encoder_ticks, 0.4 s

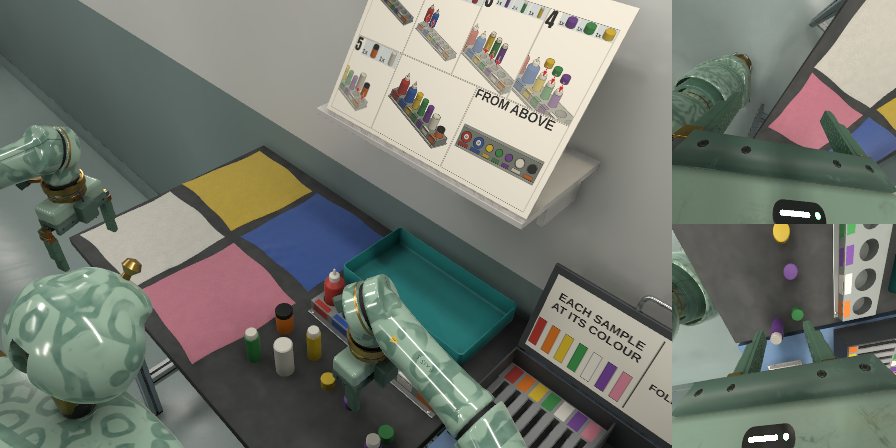R joints 117 59 -82 124 -120 126 -48, 443 -246 144, 0 0 -100, 94 -34 0, 52. L joints 148 68 -104 115 164 -133 8, 438 331 221, 0 -1 -100, 100 0 0, 110. Torso joints 174. Base. Camera -45 -443 962, 67 35 -66, 46 -89 0
3385,2716,1121,3457,679,3486,1501,52,3734,2820,865,3353,3917,529,2135,110,174,0,0,2048

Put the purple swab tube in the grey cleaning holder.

3306,2834,1111,3575,659,3410,1532,49,3734,2819,865,3352,3917,529,2135,110,174,0,0,2048
